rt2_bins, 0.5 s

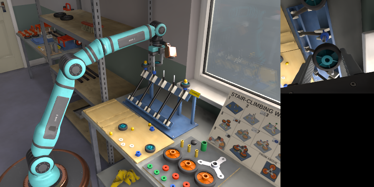R 301 776 301, 0 0 -100, 18 98 0, 55. Base. Camera 1237 -387 924, -60 64 -49, 74 68 -2

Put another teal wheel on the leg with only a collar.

0 105 132 114 128 128 128 152 128 128 128
